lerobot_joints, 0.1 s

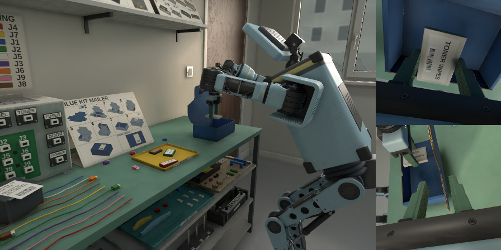R joints 114 34 -57 69 116 -87 -53, 619 -144 259, -2 76 -64, 100 2 -1, 33. L joints 132 15 -98 85 102 -86 71, 534 31 126, 0 0 -100, 3 -100 0, 53. Torso joints 359. Base. Camera -158 1274 441, 56 -79 -26, -82 -58 0
{"right_j1.pos": 114.1, "right_j2.pos": 34.1, "right_j3.pos": -57.5, "right_j4.pos": 68.9, "right_j5.pos": 115.9, "right_j6.pos": -86.5, "right_j7.pos": -53.1, "right_grip.pos": 30, "left_j1.pos": 131.9, "left_j2.pos": 14.5, "left_j3.pos": -98.3, "left_j4.pos": 84.8, "left_j5.pos": 101.5, "left_j6.pos": -85.7, "left_j7.pos": 70.9, "left_grip.pos": 48, "t1.pos": 358.8, "forward.pos": 0.0, "left.pos": 0.0, "turn_left.pos": 0.0}

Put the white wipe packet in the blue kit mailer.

{"right_j1.pos": 114.2, "right_j2.pos": 34.1, "right_j3.pos": -57.5, "right_j4.pos": 68.9, "right_j5.pos": 115.9, "right_j6.pos": -86.5, "right_j7.pos": -53.0, "right_grip.pos": 30, "left_j1.pos": 129.3, "left_j2.pos": 7.4, "left_j3.pos": -99.1, "left_j4.pos": 79.0, "left_j5.pos": 99.9, "left_j6.pos": -83.6, "left_j7.pos": 72.0, "left_grip.pos": 39, "t1.pos": 358.0, "forward.pos": -0.1, "left.pos": 0.0, "turn_left.pos": 0.0}
